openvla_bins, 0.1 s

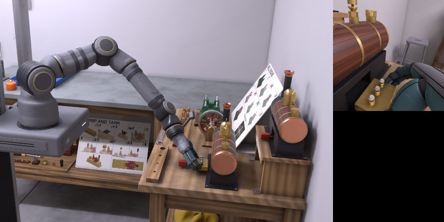R 106 177 1310, 59 78 22, -9 33 -94, 55, tips 12 5 104, 20 73 105, 5 73 105. Base. Camera 636, 4 -94 -34

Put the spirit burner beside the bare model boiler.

130 129 128 128 126 127 128 128 128 128 128 128 128 128 128 128 128 128 128
